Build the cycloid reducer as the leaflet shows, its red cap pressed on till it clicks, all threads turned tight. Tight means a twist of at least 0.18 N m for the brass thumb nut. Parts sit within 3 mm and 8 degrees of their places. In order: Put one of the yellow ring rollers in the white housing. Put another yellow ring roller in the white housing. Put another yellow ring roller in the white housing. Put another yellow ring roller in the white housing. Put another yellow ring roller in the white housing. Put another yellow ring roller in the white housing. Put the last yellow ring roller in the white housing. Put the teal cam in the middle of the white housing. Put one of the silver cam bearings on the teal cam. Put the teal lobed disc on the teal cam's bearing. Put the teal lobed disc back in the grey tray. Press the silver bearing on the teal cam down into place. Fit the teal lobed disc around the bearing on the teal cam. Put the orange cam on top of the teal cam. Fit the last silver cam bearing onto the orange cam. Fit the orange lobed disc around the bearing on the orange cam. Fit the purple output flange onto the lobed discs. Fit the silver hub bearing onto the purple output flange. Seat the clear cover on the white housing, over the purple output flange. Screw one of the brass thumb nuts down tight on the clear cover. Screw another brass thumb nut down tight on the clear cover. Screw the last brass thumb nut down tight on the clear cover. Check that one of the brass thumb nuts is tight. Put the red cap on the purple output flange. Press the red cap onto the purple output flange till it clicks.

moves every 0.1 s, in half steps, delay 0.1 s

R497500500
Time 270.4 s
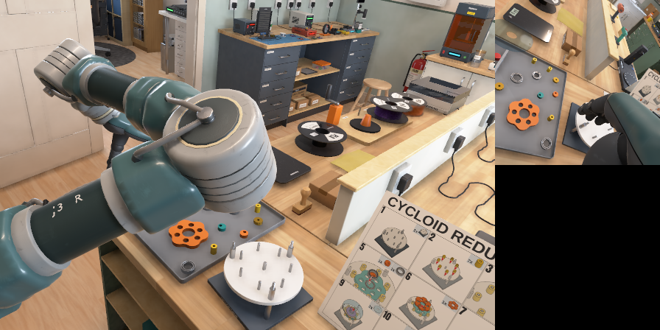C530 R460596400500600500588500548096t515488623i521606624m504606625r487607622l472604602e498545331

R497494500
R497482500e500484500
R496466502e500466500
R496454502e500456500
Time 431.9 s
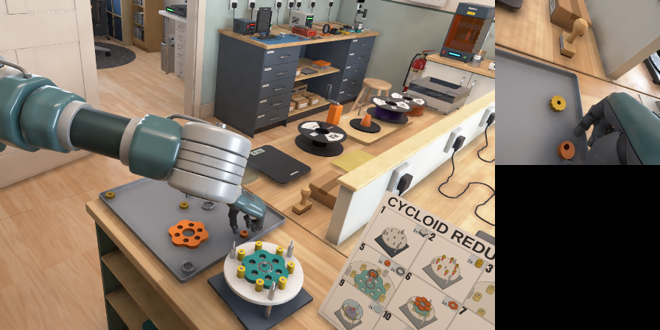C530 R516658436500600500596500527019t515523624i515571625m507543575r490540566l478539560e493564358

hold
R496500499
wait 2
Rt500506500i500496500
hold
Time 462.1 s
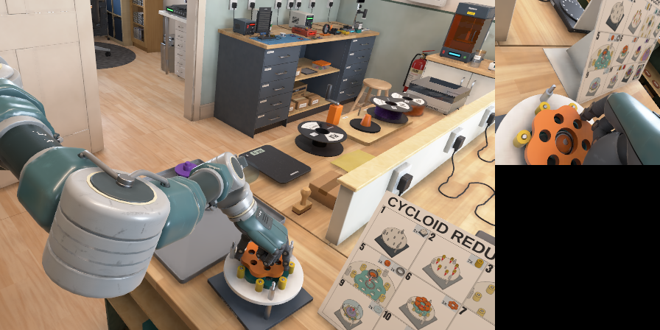C530 R524638389500600503598501481060t515496625i515597626m506545563r490543556l478541551e472561318

R497500497
R499500498
hold
R499500502
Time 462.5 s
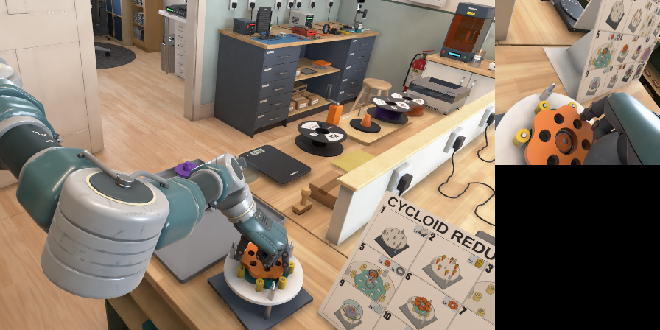C530 R524638389500600503598501481060t515496625i515597626m506545563r490543556l478541551e472561318

R498504501
R496506501
hold
hold
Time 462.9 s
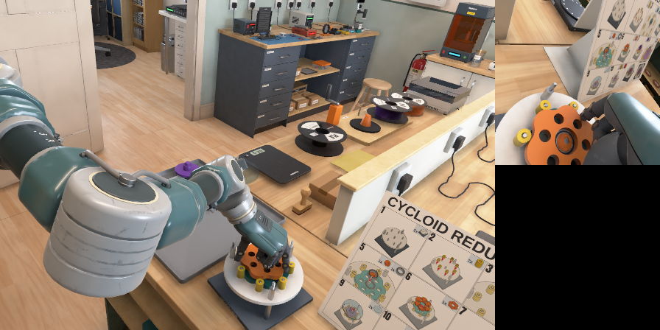C530 R524639389499600503598501481060t515496625i515597626m506545563r490543556l478541551e473561318

hold
R498500499
R498504501
R496506501
R496504499
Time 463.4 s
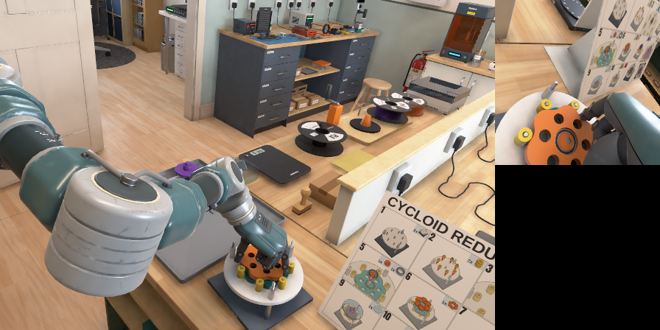C530 R524640389500600503598501481060t515496625i515597626m506545563r490543556l478541551e473561319

hold
R498500499
hold
hold
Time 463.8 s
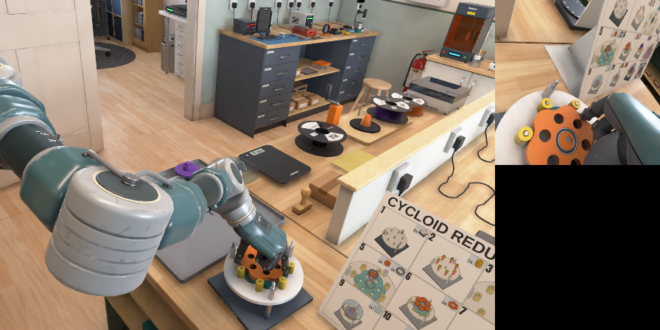C530 R524641389500600503598501481060t515496625i515597626m506545563r490543556l478541551e473561319

Rt500526501i501477502
Rt500509501i500492501
Rt500499500i500501500
Rt500499500i500501500
Rt500499500i500501500
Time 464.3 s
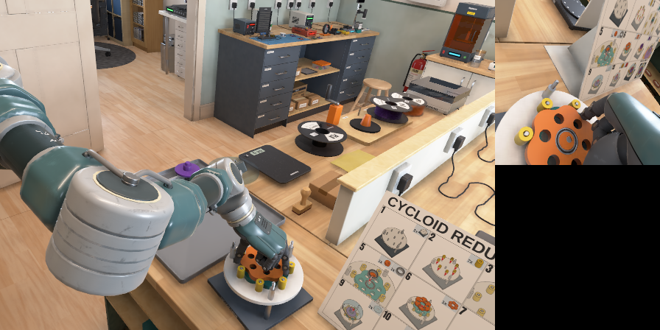C530 R524641389500600503598501481063t515494625i515599626m506545563r490543556l478541551e473561319

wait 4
R496496501
R496494501
R498488499t501500500
R498482499
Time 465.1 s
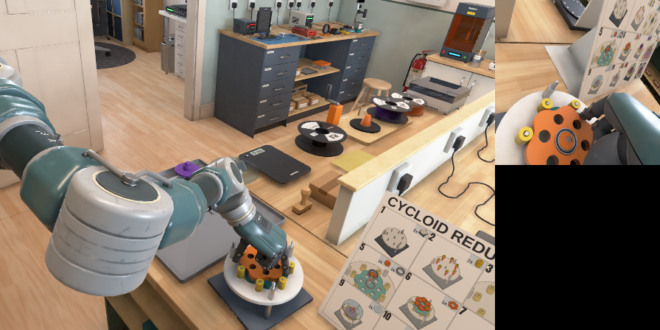C530 R524640389500600503598501481065t515493624i515600626m506545563r490543556l478541551e473561319

R496476501
R496476501t500499500i500502500m500499504r500498503l501498502
R498484501t499498500i500503499m500498507r500498506l501498505
Rm500498508r500498506l501498505
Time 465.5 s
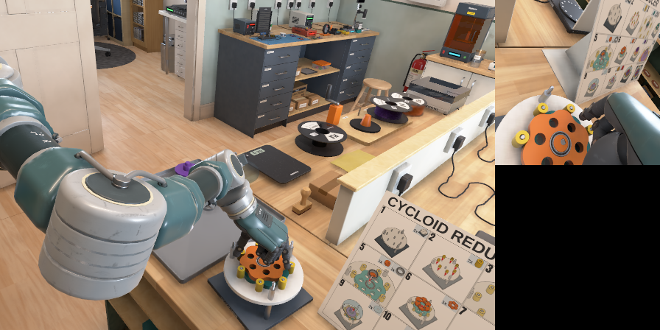C530 R523636389500600504598501481065t516492624i515600626m506544565r490541558l479540552e472561317

Rm500500506r500500503l500499503
Rt500499500i500503499m500501504r500500502l500500502
R496494501t500504501i500499500m500501503r500500504l500500503
R494474507t500510501i500494500
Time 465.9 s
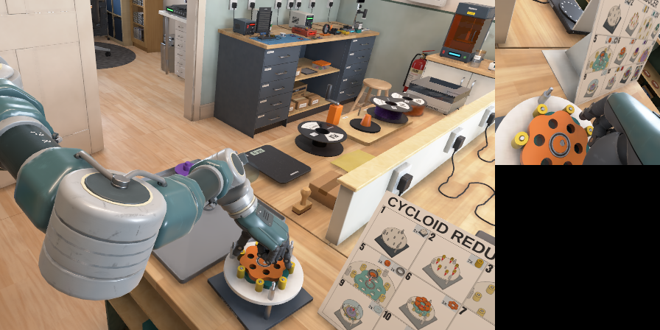C530 R524636389500600503598501481066t515491624i515600625m506544573r490540563l478539557e472561317

R489456518t500512501i500491500
R475466551t500509500
R459486584i500498498
R449504604498498499500t500503498i500495499
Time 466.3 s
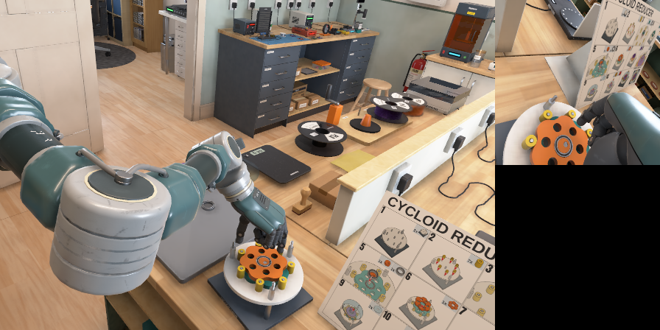C530 R520629396500600504598501481048t515504626i515590626m506544574r490540566l478539559e473560319

R448510606t500507499i500491499
R447512603t500510500i500489500
R447510603t500511500i500489500
R445510603t500510500i500495500
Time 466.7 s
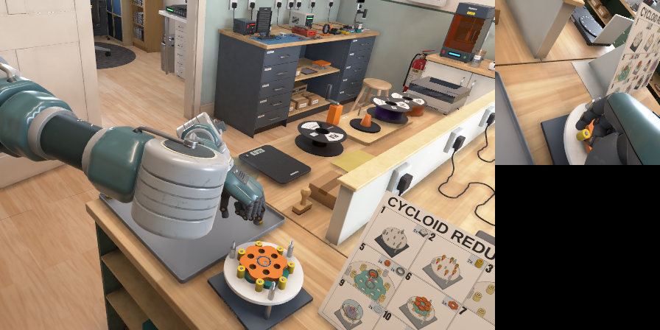C530 R510632418500600503598501482036t515511625i515580625m506544574r490540566l478539559e486561338

R447510603498498499500t500502500i500496500
R447512603t500502500
R447512603i500497500
R447512601t501512498i501487498m500500498r500500498l501500499e511468634
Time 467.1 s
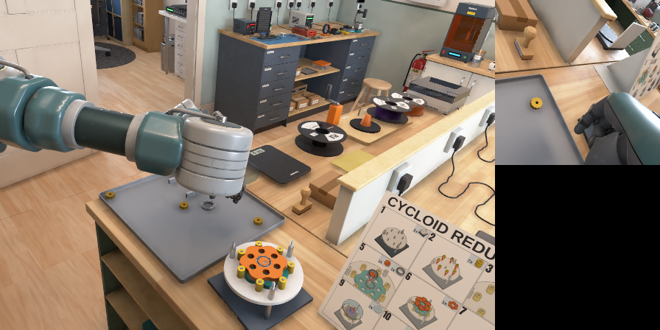C530 R499634439500600502598500483027t515517625i515575625m506544574r490540566l478539559e494563362

R447510601t500502500i500498500m500499500r500500501l501500500e500464635
R449506604498498499500i500503500r500500501
R445514603i499507501m500500501r500500501l500500501
R447512603
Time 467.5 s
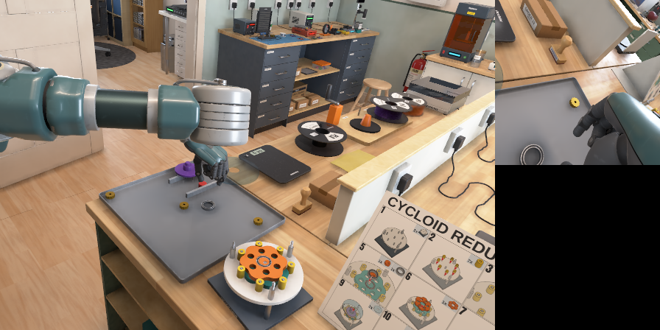C530 R489637460499600501599501484022t515521624i515572625m506543574r490540566l479539559e495560389

R447512601
R447510603
R447512603500498500500
R447514601
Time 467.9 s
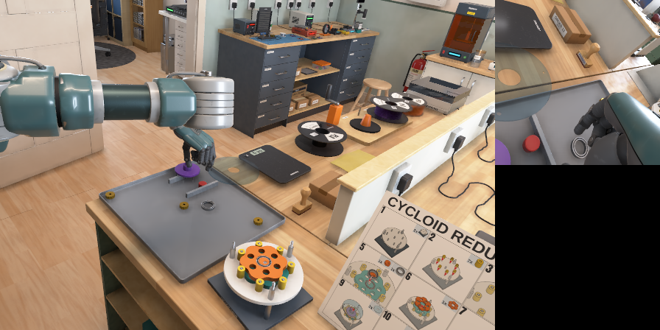C530 R478640482499600500599501484024t515520625i515574626m507544574r490540566l479539560e488564412

R452518594
R462528574501500498500
R473534548
R488526521
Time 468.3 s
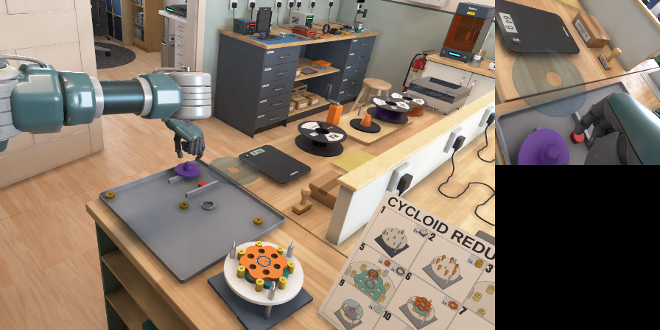C530 R469645499499600499599501484024t515520625i515574626m507544574r490540566l479539560e476569430

R496508505
hold
hold
hold
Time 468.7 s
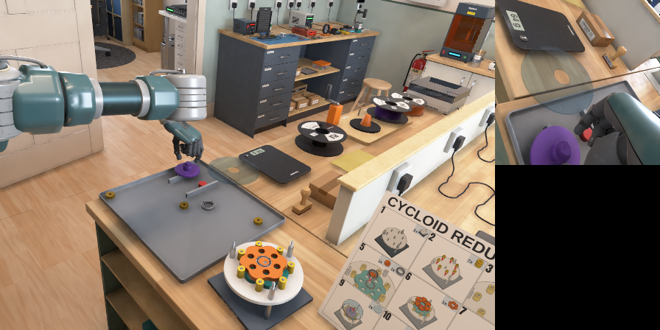C530 R468647501499600500599501484024t515520625i515574626m507544574r490540566l479539560e473571432

hold
R498516501
R498532501500498500500
R498536501
R498526499
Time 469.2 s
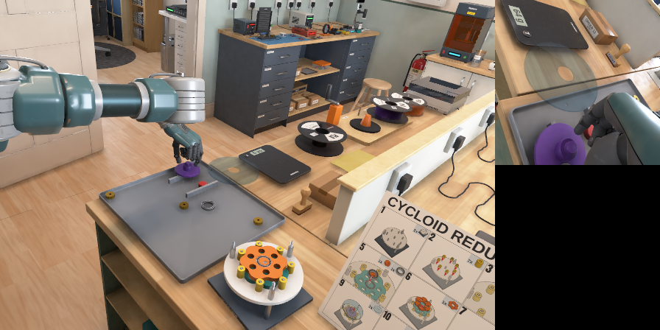C530 R468651501499600500599501485024t515520625i515574626m507544574r490540566l479539560e473573433

R496516499
hold
hold
Rt500504500i500496500
Rt500506500i500494500
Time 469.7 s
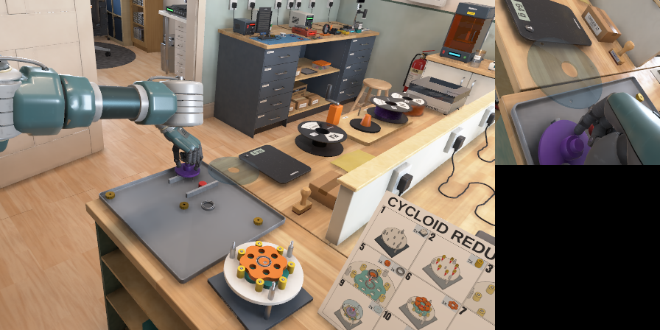C530 R468654501499600500599501485024t515520625i515574626m507544574r490540566l479539560e472575433

Rt500506500
Rt500505500i500494500
Rt500505500i500494500
Rt500505500i500494500
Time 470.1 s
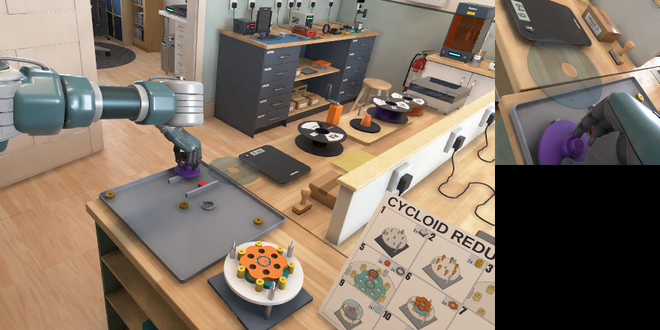C530 R468654501499600500599501485014t515526625i515568626m507544574r490540566l479539560e472575433

Rt500502499i500497499
Rt501509497i502490497m500500499r500500499l500500499
Rt502517495i503482494m500500497r500500497l501500497
Rt502522493i503479493
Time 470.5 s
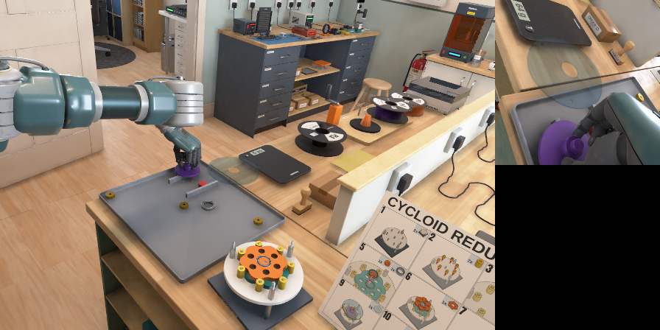C530 R468654501499600500599501485012t515527624i515565625m507544574r490540566l478539559e472575433

R498494499i503479493m500500497r500500497l501501497
R502476492m500500497r500500497l501501497
R509456478500498500500m500500497
R521450448500494500500m500500497r500500497l500500498
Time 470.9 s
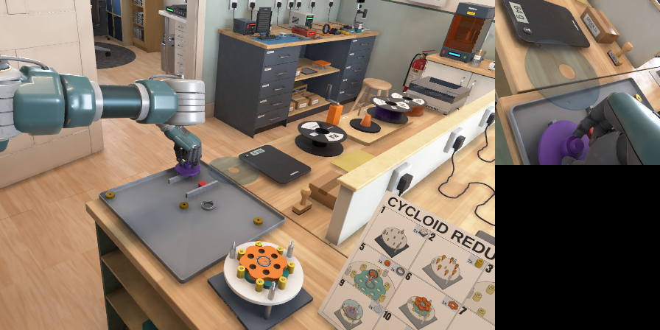C530 R469651500499600500599501485011t515528624i515565625m507544570r490540562l479540555e473574432

R536456421498490499500
R545468405498490499500m500500497r500501497l500500498
R548476399500490500500
R548480399500490500500m500500497r500501498l500501498
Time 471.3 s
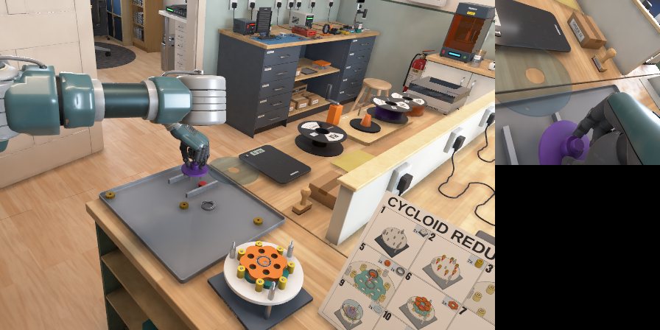C530 R477643484500600500600500492011t515528624i515565625m507544566r490541559l479540553e484566419

R548478399500490500500
R548478401498490499500m500501498r500501498l500501499
R548478399498490499500
R548478399499490502500
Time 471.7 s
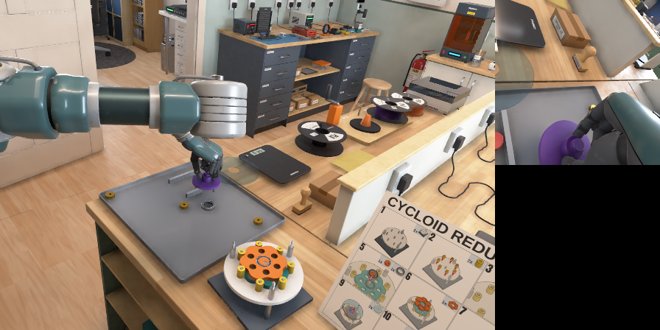C530 R488639463500600500600500499011t515528624i515565625m507544564r490542557l478541551e493560396

R548478399499490502500r499502499l500501500
R548480399498490499500
R548480399498490499500
R548478401500490500500
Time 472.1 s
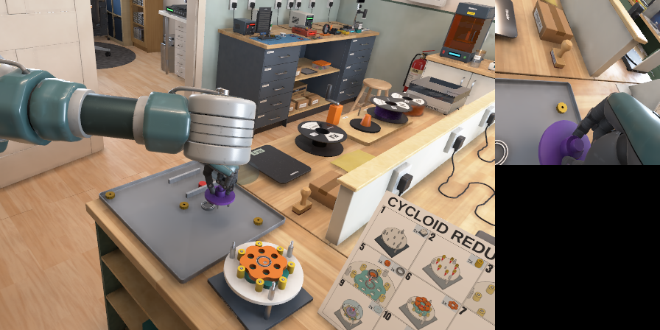C530 R499635442500600500600500506011t515528624i515565625m507545563r490543556l478542551e495557369

R548478399500490500500
R548478399501490498500
R548478399500490500500
R548478401500490500500
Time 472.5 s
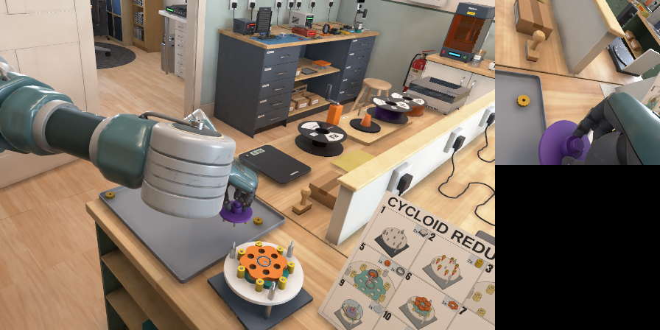C530 R510630421500600500599500514011t515528624i515565625m507545563r490543556l478542551e488557341

R549478402500490500500
R549482402501490498500
R546488405501490498500
R536504425500492500500
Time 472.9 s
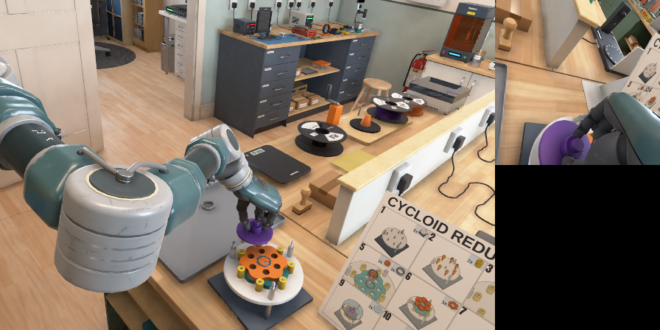C530 R520627401500600500598500521011t515528624i515565625m507545563r490543556l478542551e474560319

R521520450500494500500
R509518476
hold
hold
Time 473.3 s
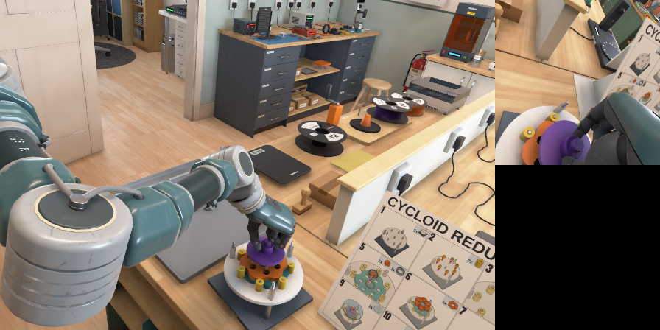C530 R525629392500600500597500525011t515528624i515565625m507545563r490543556l478542551e466562312

hold
R498504501499500498500
R496510501499502496500
R496512501
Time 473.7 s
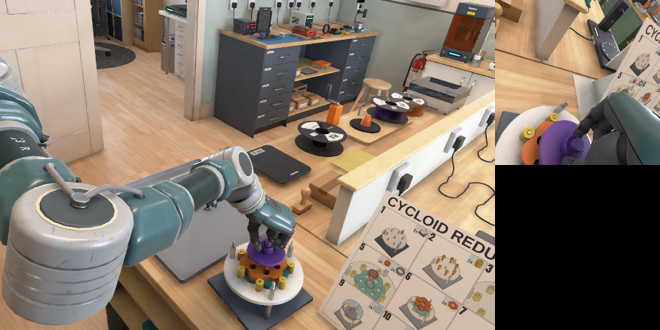C530 R525630392501600500597499524011t515528624i515565625m507545563r490543556l478542551e466562312

R496510501501500498500
R498508501
R498508501
hold
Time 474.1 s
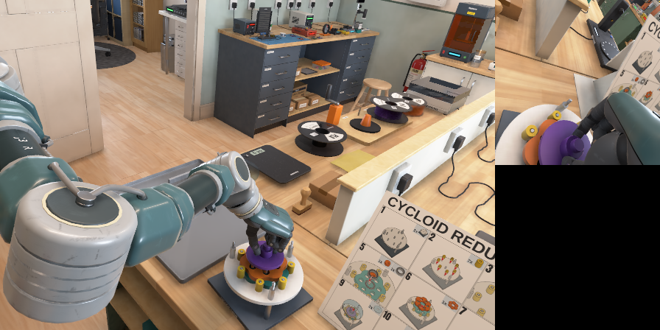C530 R525632392502600500597498524011t515528624i515565625m507545563r490543556l478542551e466562312

hold
R496498499
hold
hold
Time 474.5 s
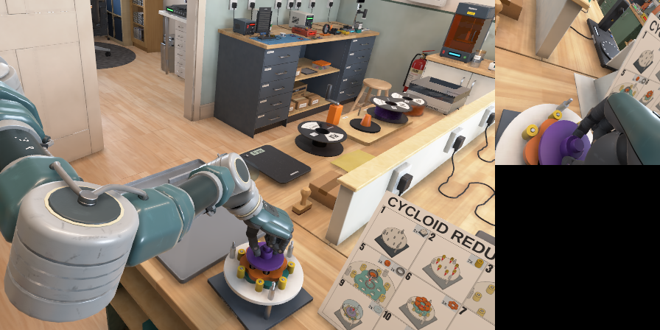C530 R525633392502600500597498524011t515528624i515565625m507545563r490543556l478542551e467562312

R499500498
R499502496
hold
R498502499
